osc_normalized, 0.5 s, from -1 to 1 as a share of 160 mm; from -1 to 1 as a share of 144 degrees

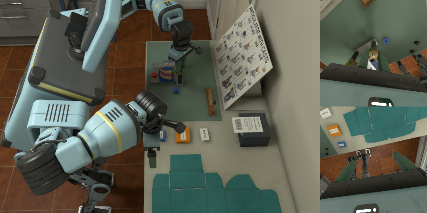R 375 -328 277, 0 0 -100, 0 -100 0, 110. L 499 194 114, 1 0 -100, -69 -72 -1, 25. Base. Camera 397 -911 1206, 0 63 -78, 100 -2 -1

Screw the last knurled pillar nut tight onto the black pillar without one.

[0.000, 0.000, 0.000, 0.000, 0.000, 0.000, -1.00, 0.003, 0.004, 0.000, 0.000, -0.001, -0.001, 0.28, 0.000, 0.000, 0.000]
